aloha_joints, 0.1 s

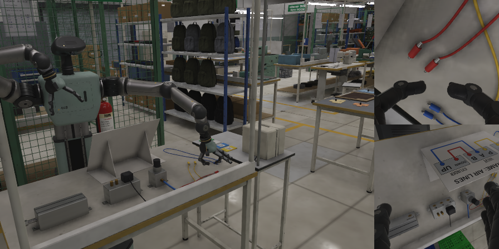R joints 138 47 -83 140 -61 48 118, 288 -61 420, 0 35 -94, 0 94 35, 126, tips 0 -75 145, 23 74 147, 0 74 147, -23 74 147. L joints 88 52 -110 52 -71 -3 143, 590 602 56, 3 25 -97, -64 -74 -21, 26, tips 0 23 129, 23 -103 129, 0 -21 131, -23 -103 129. Torso joints 738. Base. Camera 1862 -260 754, -84 47 -29, 49 87 -2
[1.543, 0.901, -1.916, 0.909, -1.244, -0.047, 2.494, 0.21, 0.000, 0.023, 0.129, 0.023, -0.103, 0.129, 0.000, -0.021, 0.131, -0.023, -0.103, 0.129, 2.410, 0.817, -1.446, 2.437, -1.059, 0.830, 2.063, 1.00, 0.000, -0.075, 0.145, 0.023, 0.074, 0.147, 0.000, 0.074, 0.147, -0.023, 0.074, 0.147, 0.738, 0.000, 0.000, 0.000]

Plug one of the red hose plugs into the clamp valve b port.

[1.526, 0.880, -1.920, 0.857, -1.228, -0.029, 2.470, 0.23, 0.000, 0.026, 0.129, 0.023, -0.102, 0.128, 0.000, -0.024, 0.131, -0.023, -0.102, 0.128, 2.410, 0.816, -1.447, 2.435, -1.060, 0.829, 2.061, 1.00, 0.000, -0.075, 0.145, 0.023, 0.074, 0.147, 0.000, 0.074, 0.147, -0.023, 0.074, 0.147, 0.738, 0.000, 0.000, 0.000]
